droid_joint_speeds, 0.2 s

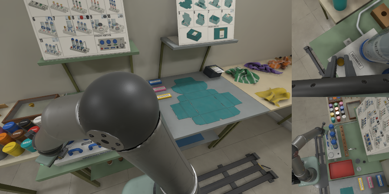R joints -60 18 0 117 0 19 0, 302 463 62, 22 38 -90, 87 -49 0, 17. Torso joints 447. Base. Camera 12 127 603, 70 -20 -69, -28 -96 0

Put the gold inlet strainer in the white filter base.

[0.00, 0.05, 0.00, 0.02, 0.00, -0.07, 0.00, 0.86, 0.000, 0.000, 0.000, 0.00]
